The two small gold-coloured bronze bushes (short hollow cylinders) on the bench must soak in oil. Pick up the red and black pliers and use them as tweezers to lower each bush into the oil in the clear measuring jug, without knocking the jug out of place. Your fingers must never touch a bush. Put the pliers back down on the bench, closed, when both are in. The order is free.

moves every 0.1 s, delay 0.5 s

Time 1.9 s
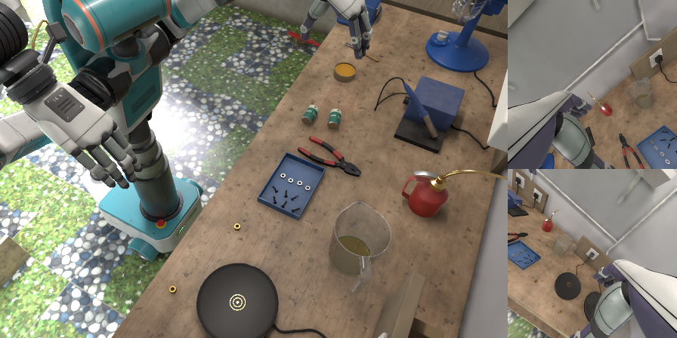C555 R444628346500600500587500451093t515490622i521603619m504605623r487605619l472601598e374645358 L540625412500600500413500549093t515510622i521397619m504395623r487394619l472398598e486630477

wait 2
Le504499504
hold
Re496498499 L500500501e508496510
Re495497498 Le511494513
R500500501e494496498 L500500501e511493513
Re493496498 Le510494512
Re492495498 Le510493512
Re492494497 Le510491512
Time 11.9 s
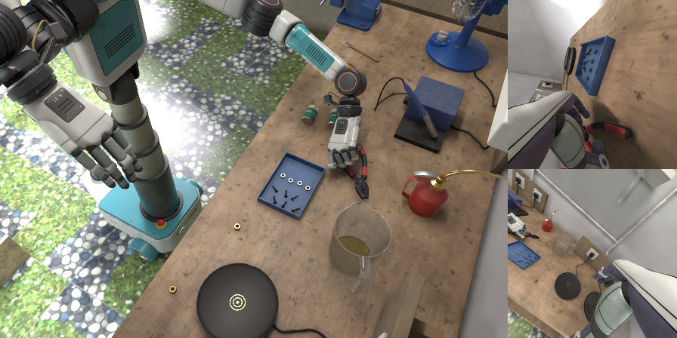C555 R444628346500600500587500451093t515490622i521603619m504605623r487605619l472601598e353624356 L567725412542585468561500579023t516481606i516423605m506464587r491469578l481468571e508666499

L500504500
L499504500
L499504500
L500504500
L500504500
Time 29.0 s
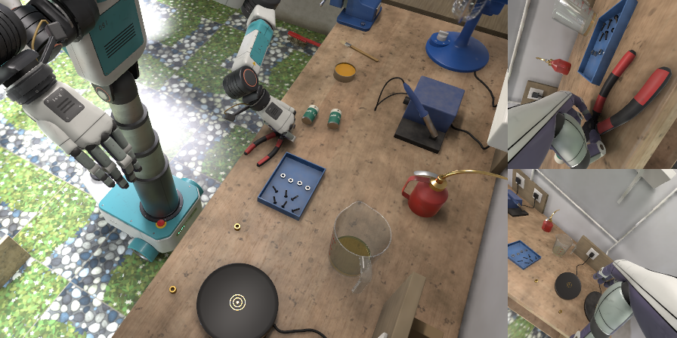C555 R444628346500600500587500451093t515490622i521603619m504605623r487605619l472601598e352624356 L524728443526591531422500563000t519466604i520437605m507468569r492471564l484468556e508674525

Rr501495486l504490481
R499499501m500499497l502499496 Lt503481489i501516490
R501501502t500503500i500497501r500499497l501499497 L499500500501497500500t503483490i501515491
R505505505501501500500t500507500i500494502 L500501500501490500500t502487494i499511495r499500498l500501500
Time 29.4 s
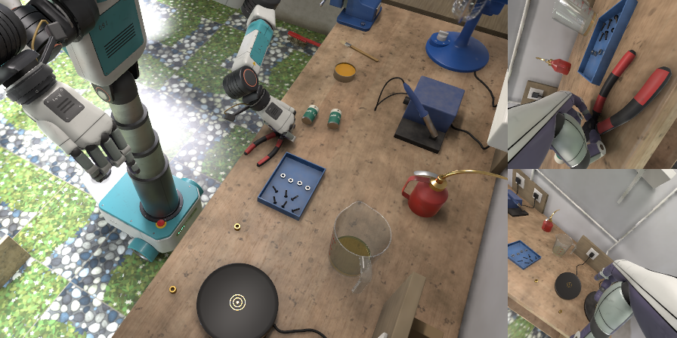C555 R444628346500600500587500451068t515490622i516603619m505544599r489542601l477551598e353624356 L524728443525591531422500563000t519466604i520437605m507468569r492471564l484468556e508674525

R507510508501502499500t500510500i499492502 L501501500500489500500t501493497i499506498r500500499l500501500
R509514511501502499500t500511500i499490502 L501501500500494499500t500499500i500501500r501500500l500499500
R510516514502502499500t500510497i500490498 Lt501500500i501500500r500500501l500499500
R511517514502503498500t500511490i500491495 Lt501500500i501499500
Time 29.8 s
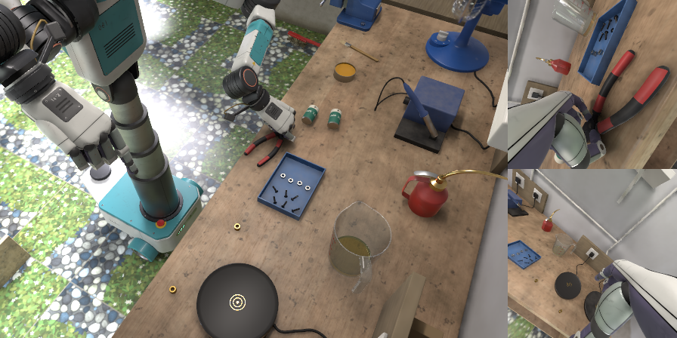C555 R443628346500600500587500451065t515490622i516603619m506536587r491532580l481533573e352624356 L524728443525591532422500563000t520466604i521437605m507468569r492471564l484468556e508674524

R510517514502503498500t500510487i500491489 Lt501501500i501499500
R509516514502503498500t501509488i501491486 Lt501501500i501499500r500500499
R510516514502503498500t501509492i501490489 L500498500t500505500i501496500
R510517514502502499500t501509494i502490494 L500494500t497510501i499491500m500499508r500499505l500501505
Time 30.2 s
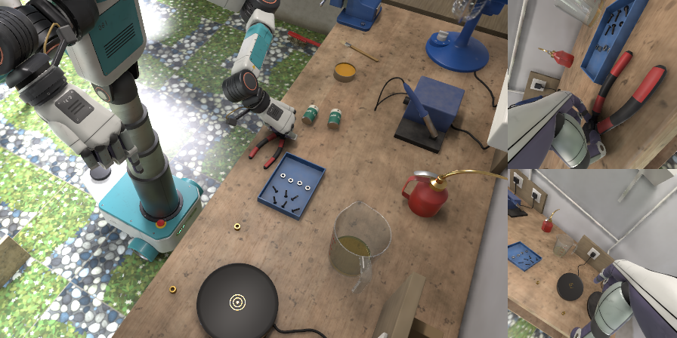C555 R447633351501600502586500449049t515501622i515593621m506536587r491531579l481532571e353625355 L524728443522591534416500554000t520467604i520436605m507468569r493471564l483469556e507676522

R511517514502502499500t500505498i500499500r500500499 L500486500t498505501i498496500l500500505
R510516514501503498500t501512497i502490496m500499498r500499497l501500498 L501477502t498504500i497497500m500498509r499499506l500500508
R510516514501503498500t500501499i500497499m500500501r500500499l501500500 L502469505t499504500i498497500m500497509r499498505l500501506e507484504
R510517514502503499500t500502499i500496499m500500501 L504462507t499507502i498493500m500497508r499498505l500500506e509478506
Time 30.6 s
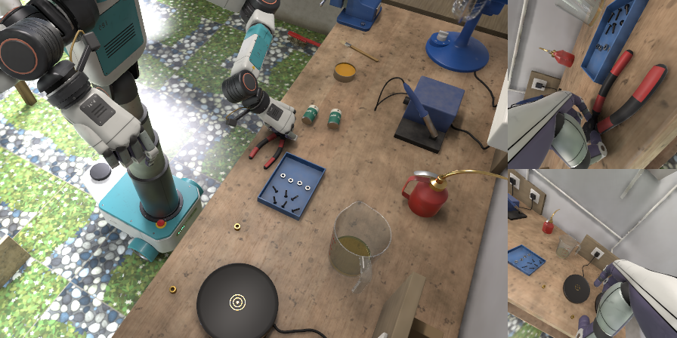C555 R451641357504600505584499445029t516514609i516581609m506536587r491531579l481532571e354625355 L524728443522591534415500553002t520468604i521434605m507468569r492472565l483468556e507676521

R510517514502502499500t500506498i501491498m500500499r500500499l501500499 L506459509499500501500t499502500i499498500m500498506r500499503l500500503
R511516514502502498500t500499500i500500501m500501500r500500501l501500501 L508460511496500501500t499503501i499497500m500499504r500499503l500499503
R510516515502503498500t500501500i500498500r500499500l501500500e509494499 L510464512492502501500t498505502i498495504
R509516515502503498500t500497501i499505502r500500501 L513468512488503502500t498509505i498491508r500500502l500499502
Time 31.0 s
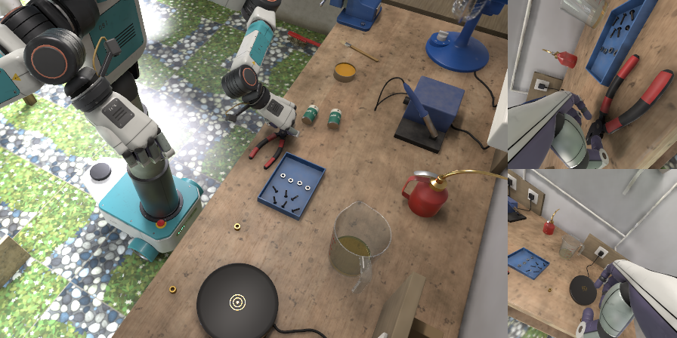C555 R456648363506600507581499442014t517525605i517572605m506536586r491531577l481532570e356625354 L525721443522591534416500553013t518476604i518428605m507467578r492471571l483469562e509671522

R510516514502503498500m500500501 L515472512485503503500t499512511i499489512r500500502l500499502
R510517513502503499500 L516475511484504503500t499511514i499490513l500499502
R510517513501502499500i500501500 L516476511483505502500t498511511i500491508l500499503
R510517514501502498500 L516475512483504502500t500511506i500491502
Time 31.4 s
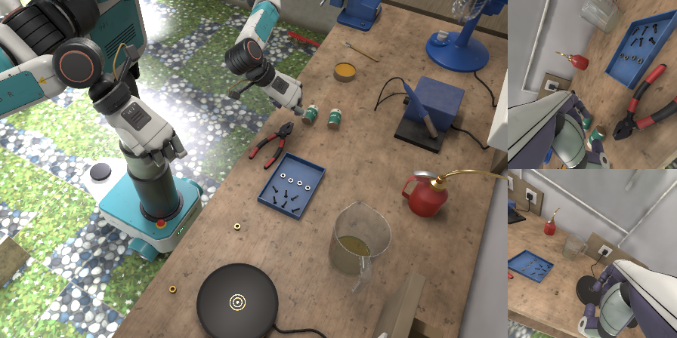C555 R462656369508599510579499439010t517527604i518567604m506536586r491531578l482532570e361623353 L528704447521593530416502554021t517480605i517424605m507464586r492469576l483469567e511663530

R510517515502503498500 L516475512483504503500t502511502i501490498
R510516514502503498500 L516476512483504503500t502512500i501491497l500500501e487489535
R510516514502503499500 L516476513483504502500t500508500
R510516515502502499500 L515475513483504502500
